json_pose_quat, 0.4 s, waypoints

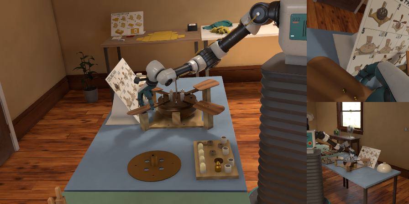R 354 -644 883, 3 11 -99, -27 -96 -11, 70, tips 15 5 125, 23 90 126, 6 89 125, -10 43 56, -22 41 51. Base. Camera 1511 335 1524, -72 -58 -38, -60 80 -9
{"arm": {"position": [0.354, -0.644, 0.883], "rotation": [0.057, -0.989, 0.137, -0.006], "gripper": 0.070, "thumb": [0.015, 0.005, 0.125], "index": [0.023, 0.090, 0.126], "middle": [0.006, 0.089, 0.125], "ring": [-0.010, 0.043, 0.056], "little": [-0.022, 0.041, 0.051]}, "base": [0.000, 0.000, 0.000]}

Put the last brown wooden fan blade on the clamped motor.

{"arm": {"position": [0.353, -0.644, 0.879], "gripper": 0.056, "thumb": [0.015, 0.011, 0.125], "index": [0.023, 0.087, 0.126], "middle": [0.006, 0.086, 0.125], "little": [-0.021, 0.041, 0.051]}}
